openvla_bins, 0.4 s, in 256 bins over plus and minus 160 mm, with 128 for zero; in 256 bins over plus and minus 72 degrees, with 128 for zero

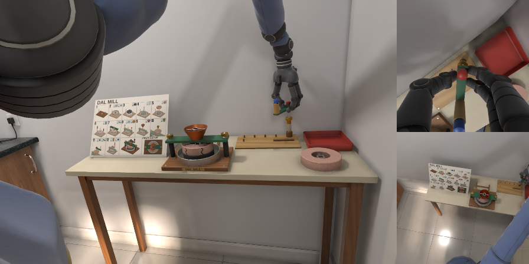R 400 -115 1043, 22 90 39, 58 20 -79, 16, tips 0 -21 176, 15 17 179, -15 16 178. Base. Camera 428, -12 -94 -32

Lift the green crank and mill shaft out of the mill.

128 129 128 128 128 128 35 128 104 138 128 148 136 128 148 136 128 128 128
